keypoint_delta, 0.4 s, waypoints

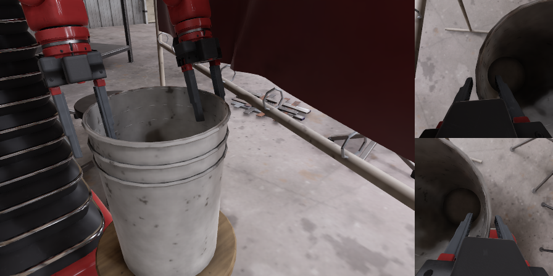R -178 223 380, 16 96 -22, -81 0 -59, 44. L 8 223 509, 21 93 -31, -82 0 -57, 44. Camera 978, 0 48 87, 100 0 0

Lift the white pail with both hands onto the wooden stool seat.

R498479503529499521471499478 L497479505472500480530499521
